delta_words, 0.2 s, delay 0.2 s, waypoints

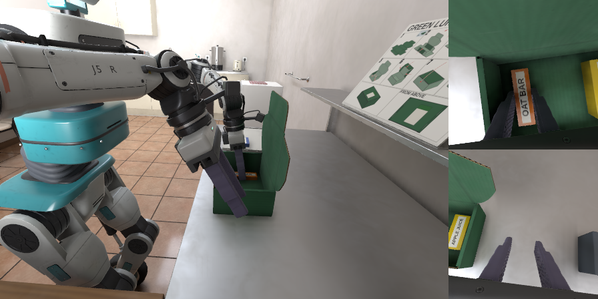R 40 258 356, 50 86 -1, -2 0 -100, 44. L 80 378 681, 21 98 -1, -1 -1 -100, 31. Camera 398, 2 39 92, 100 -5 0

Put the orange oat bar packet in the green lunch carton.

R down 1 tipaway 0 L away 1 open 11
